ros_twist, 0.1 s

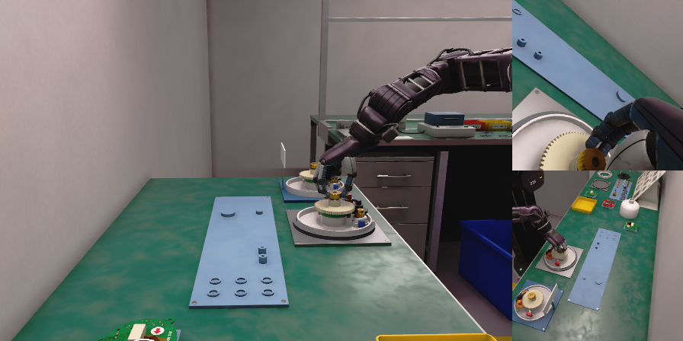R 423 -247 77, -1 0 -100, 100 4 -1, 21, tips 13 23 104, 20 56 105, 5 57 105, -8 34 48, -18 34 44. Base. Camera 445 591 332, 16 -96 -24, -99 -16 -1

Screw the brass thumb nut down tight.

twist: {linear: {x: 0.005, y: -0.003, z: 0.001}, angular: {x: 0.00, y: 0.01, z: -0.22}}
gripper: {position: 0.008}
thumb: {thumb_x: -0.004, thumb_y: -0.035, thumb_z: 0.010}
index: {index_x: 0.001, index_y: 0.020, index_z: 0.005}
middle: {middle_x: 0.000, middle_y: 0.030, middle_z: 0.010}
ring: {ring_x: -0.002, ring_y: -0.008, ring_z: 0.016}
little: {little_x: 0.000, little_y: 0.000, little_z: 0.000}
cmd_vel: {linear: {x: 0.000, y: 0.000}, angular: {z: 0.00}}
